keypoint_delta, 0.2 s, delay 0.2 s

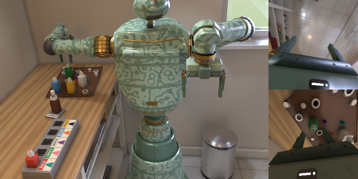R -501 738 1758, -1 100 -1, 96 1 -28, 58. L 201 506 850, 0 100 0, 99 0 -12, 110. Base. Camera 1746, -3 49 87, 100 6 0

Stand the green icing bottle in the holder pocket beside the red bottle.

R501509500500500502499500500 L500500500 B500500500
